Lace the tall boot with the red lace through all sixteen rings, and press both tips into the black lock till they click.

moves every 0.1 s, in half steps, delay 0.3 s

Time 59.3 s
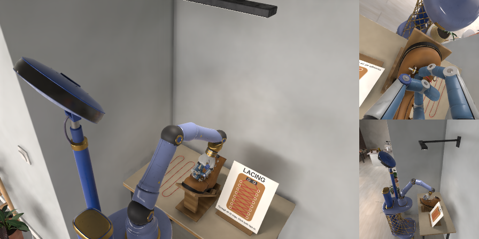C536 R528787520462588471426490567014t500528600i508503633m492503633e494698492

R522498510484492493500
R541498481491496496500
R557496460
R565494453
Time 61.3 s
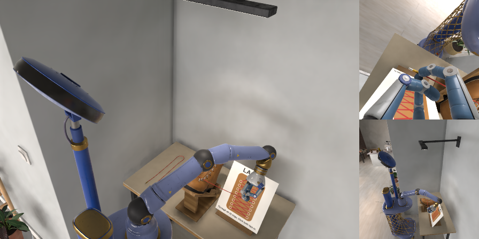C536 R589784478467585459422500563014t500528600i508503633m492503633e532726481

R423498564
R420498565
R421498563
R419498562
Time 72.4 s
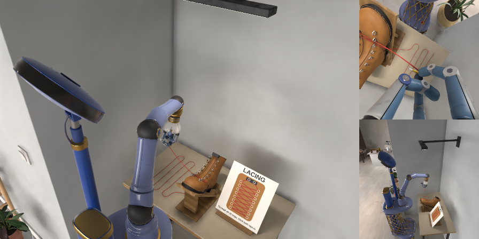C536 R492757553487598485422499563014t500528600i507503633m492503633e471687486

R510394487505500494500
R511396490505500494500
R511396490507500494500
R511400490507500494500
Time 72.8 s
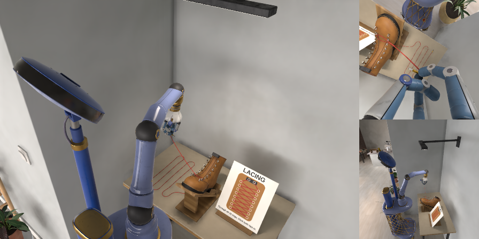C536 R494735550492599491422499563014t500528600i507503633m492503633e471685481

R509424491504500495500
R504454495502498496500
R503470497501498498500e525504503
R501484498e526502496
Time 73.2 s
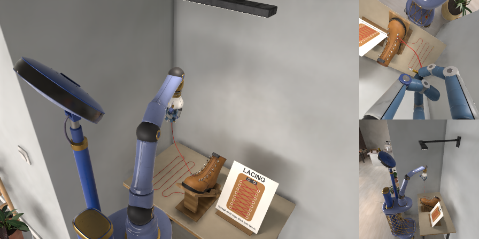C536 R496712548497600497422499563014t500528600i507503633m492503633e472686482

R503494497e512500497
R498500499500500500500e503502499
Re500502500
hold
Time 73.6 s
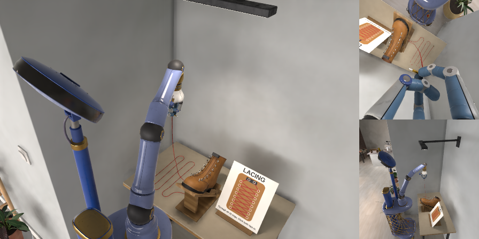C536 R497708547498600497422500563014t500528600i507503633m492503633e476686482

hold
hold
hold
R503526499499500502500
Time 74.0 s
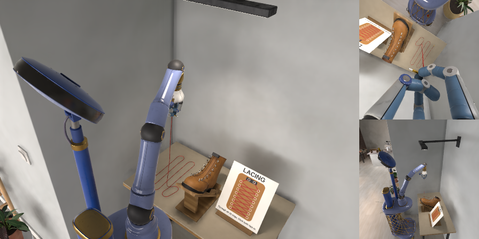C536 R496708547498600497422500563014t500528600i507503633m492503633e476686482

R505554498497500503500
R506578496493500506500
R506594496493500506500
R508602497493500506500
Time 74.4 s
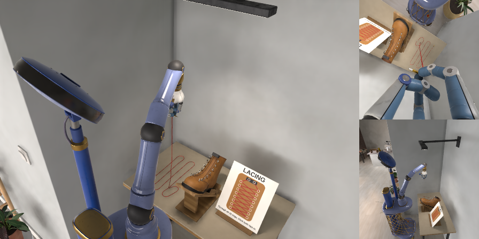C536 R497714547497600496422500563014t500528600i507503633m492503633e475685480

R509604495493500506500
R508604497493500506500
R506604496492500507500
R506604496492500507500
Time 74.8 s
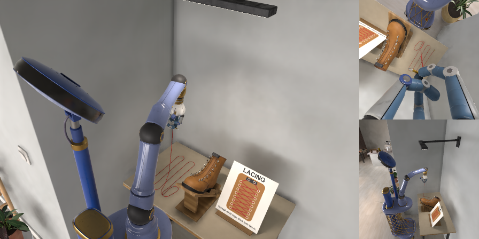C536 R498735546492599490422500563014t500528600i507503633m492503633e476684477

R509604495493500506500
R509604495491500505500
R510600493490500507500
R525594483486500511500
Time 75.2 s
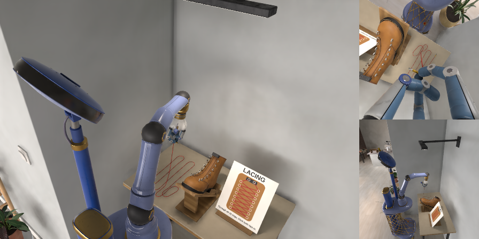C536 R499755546487598485422500563014t500528600i507503633m492503633e479686481

R544582470479500517500
R561560457471500524500
R570540451469500525500
R566524451480500515500
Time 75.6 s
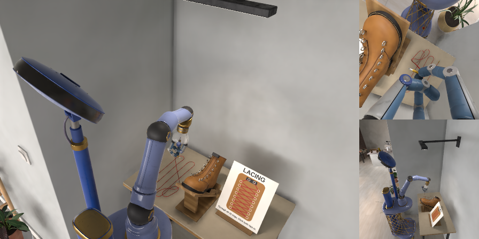C536 R503776543480595475422500562014t500528600i507503633m492503633e486693490

R559516452491500505500
R553510456
R555508457
R555502457
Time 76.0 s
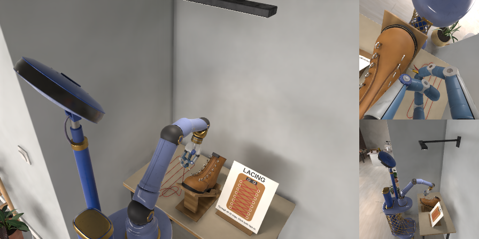C536 R517784532467585460422500563014t500528600i507503633m492503633e497701494

R555498455
R561494453
R569492448e521504487
R577492440
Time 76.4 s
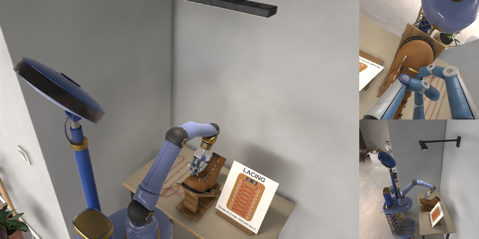C536 R530785521467585459422500563014t500528600i507503633m492503633e501701491

R579494437
R582496434
R583498432
R583500432
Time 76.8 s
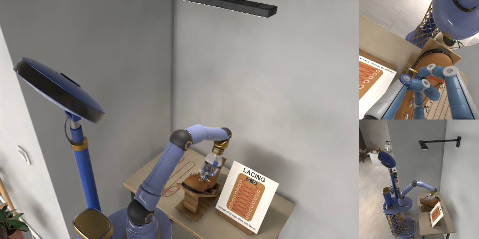C536 R546784509467585459422500563014t500528600i507503633m492503633e507702487

R582500434
R583498437
R584498435
R583498432
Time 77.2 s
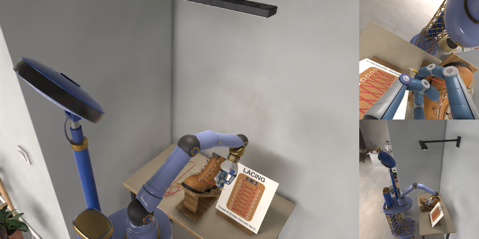C536 R564784495467585459422500563014t500528600i507503633m492503633e517707483

R582498434
R578498439
R564500450
R507500494500498500500
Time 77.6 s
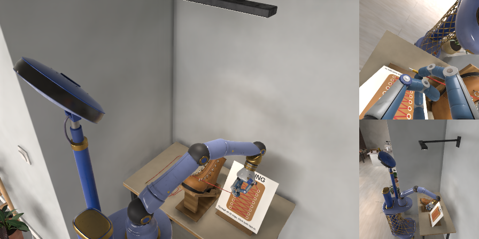C536 R582783481467585459422500563014t500528600i507503633m492503633e528716478

R449500541
R418498566
R414498569
R415498567e443452529
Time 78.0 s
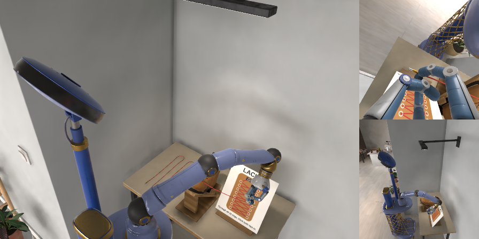C536 R587783477467585459422499562014t500528600i507503633m492503633e529718477

R415498567
R415498567
R418498566
R418498566500502500500
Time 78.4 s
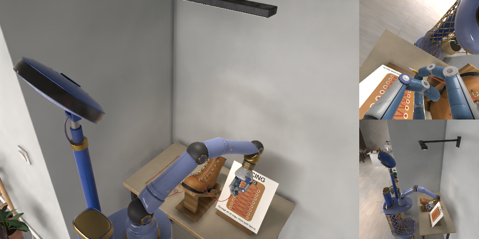C536 R566783493468585459421500562014t500528600i507503633m492503633e517707483

R415498567
R422502561
R430504554
R438508549
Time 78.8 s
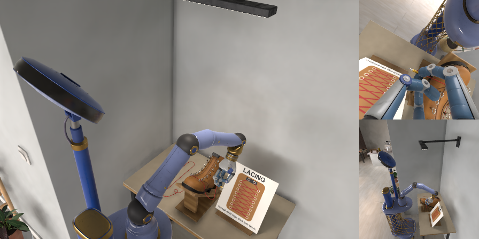C536 R551783505468585459422501562014t500528600i507503633m492503633e508702487

R445510545
R449510541
R454508534
R463502523511506505500
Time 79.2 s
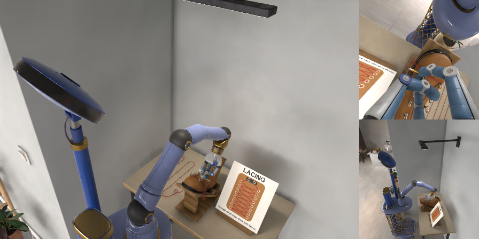C536 R536784517468585459422501562014t500528600i507503633m492503633e503701490

R475500511518510508500
R486502496516508507500
R493506490511506505500
R499506493
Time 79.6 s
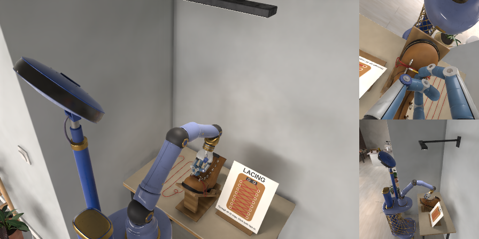C536 R527786523464587465424494565014t500528600i507503633m492503633e500699489

hold
hold
hold
R502500496
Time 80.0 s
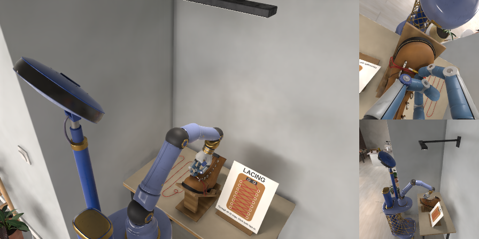C536 R526787522461587471426490566014t500528600i507503633m492503633e500697487

R503500493
R504502491
R506502492
R505502494
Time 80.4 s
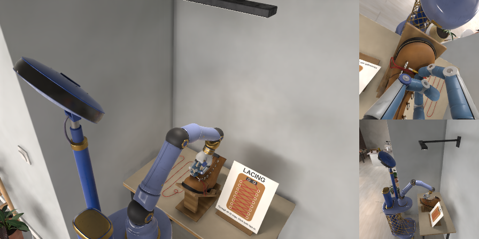C536 R526787521461587471426490566014t500528600i507503633m492503633e501697487

R504502495
R504500495
R504496495
R504498495
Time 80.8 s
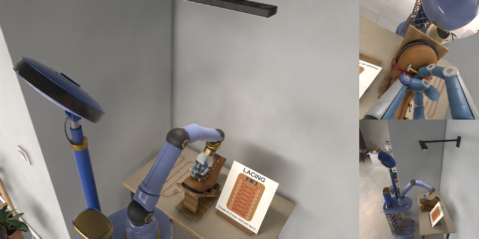C536 R527788520461587471426490566014t500528600i507503633m492503633e501697486

R503500497
R506502496
R507502494
R506502492
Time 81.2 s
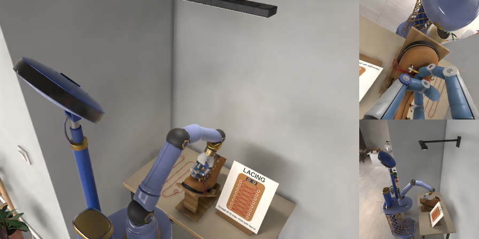C536 R528787519461587471426490566014t500528600i507503633m492503633e501697486

R506500492
R507500494
R506500496
R503500497
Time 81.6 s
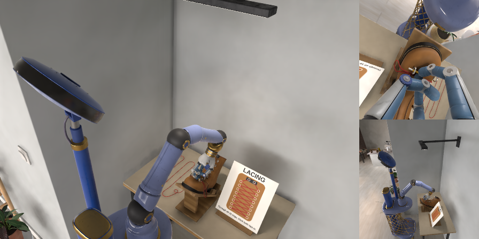C536 R529788518461587471426490566014t500528600i507503633m492503633e502697485

R501500498
hold
hold
Rt500499500i498500499m503499498
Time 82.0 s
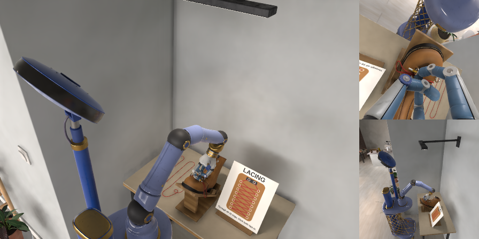C536 R530788517461587471426490566014t500528600i507503633m492503633e502697485

hold
hold
Rt500499501i501501500m499501500
hold
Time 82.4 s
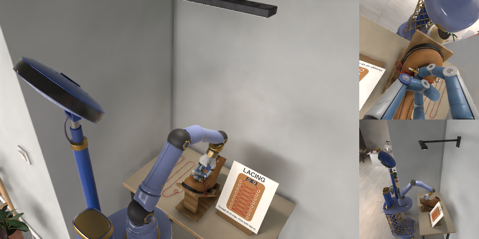C536 R530788517461587471426490566013t500527600i507503633m492503633e502697485

Ri502502501m499502501
Rm499502501
Rt500500499m498502501
Ri502501501m498501501
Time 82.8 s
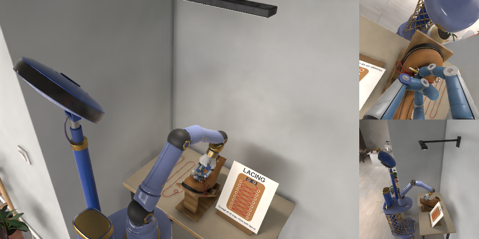C536 R530788517461587471426490566015t500526601i509504633m491504634e502697485

Ri502501501m498501501
Rt500501498i502501501m498501501
Rt500501499i502501501
Ri502501501m498501501
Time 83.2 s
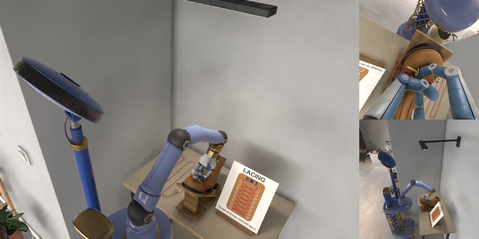C536 R530788517461587471426490566017t500526600i510505634m489506635e502697485

Rt500499500i502501501m498501501
Rt500499501i502501501m498502501
Ri502502501
R502494501t500499500m498501501
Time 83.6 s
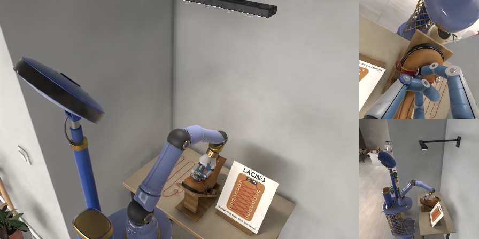C536 R530788517461587471426490566021t500527599i512506635m487507635e502697485

R506482505t500500499i502501501m498501501
R511474509i502501501m498501501
R513472510t500501498i502501501m498501501
R508480506t500501499i502501501m498501501
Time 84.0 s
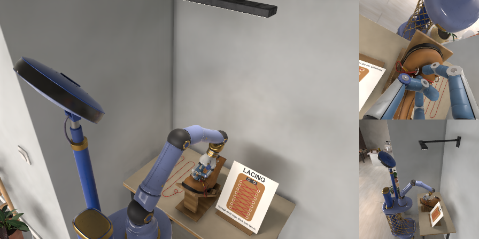C536 R531786518461587471426490566023t500526599i514508636m485508636e502697485

R504490502t500501500i502501501m498501501
Rt500501501i502501501m498501501
Rt500500501i502501501m498501501
Rt500499501i502501501m498501501
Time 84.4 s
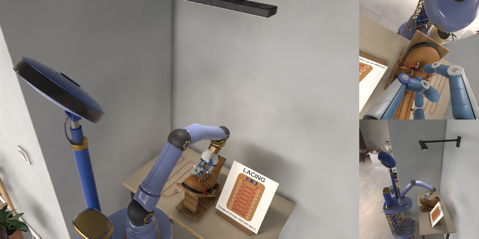C536 R533782519461587471426490566027t500527598i516509637m483509637e503698485

Ri502501501m498501501
Ri502501501m498501501
Ri502501501m498501501
Ri502501501m498501501
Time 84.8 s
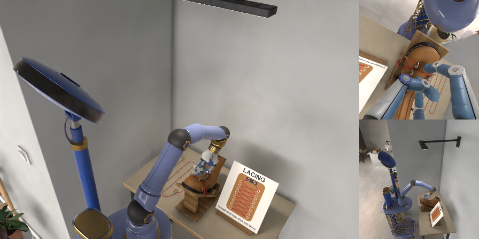C536 R533782519461587471426490566030t500527599i518510638m481510638e503698485

Rt500500499i502501501m498501501
Ri502501501m498501501
Ri502501501m498501501
Rt500501500i502501501m498501501
